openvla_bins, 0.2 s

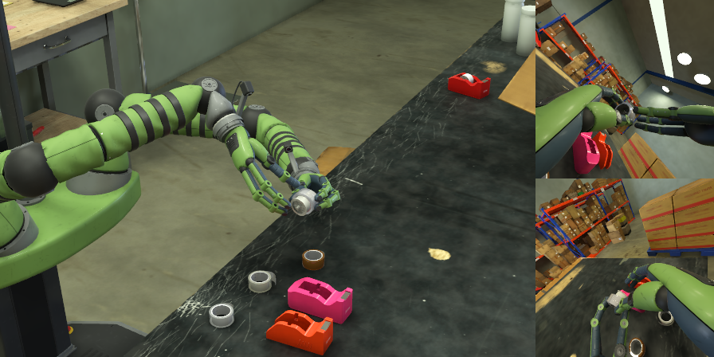R 46 7 1597, 82 54 18, -21 58 -79, 60, tips 21 46 146, 23 120 141, 6 121 144. L 38 50 1614, -54 37 -75, -79 8 61, 38, tips 26 -64 142, 23 -119 140, 5 -115 143. Camera 986, -3 -88 -48

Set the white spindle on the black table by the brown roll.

122 129 122 137 113 103 129 128 128 128 128 128 128 128 128 128 128 128 128 128 128 128 49 128 128 128 128 128 128 128 128 128
